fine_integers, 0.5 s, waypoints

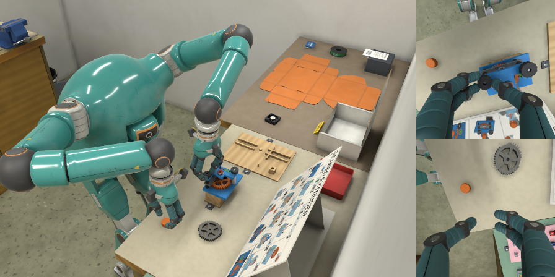R 461 -242 979, -1 0 -100, 100 -6 -1, 29, tips 0 -24 145, 12 22 146, -12 23 146. L 444 -31 972, 0 1 -100, 25 97 0, 17, tips 0 18 145, 12 -16 146, -12 -17 146. Base. Camera 937 -683 1783, -46 62 -64, 80 61 1
46077,-24219,97897,-22853,-21416,179,2949,0,-2394,14497,1152,2247,14644,-1152,2283,14598,44418,-3105,97233,-3910,-31139,-83,1729,0,1791,14481,1152,-1638,14640,-1151,-1658,14628,0,0,0

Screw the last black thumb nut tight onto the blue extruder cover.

46068,-24213,97913,-22855,-21419,176,2962,0,-2369,14492,1151,2259,14638,-1151,2255,14590,44603,-3228,97329,-17656,-25968,-82,153,0,291,13881,1151,-392,14230,-1152,-416,14219,-9,13,-1
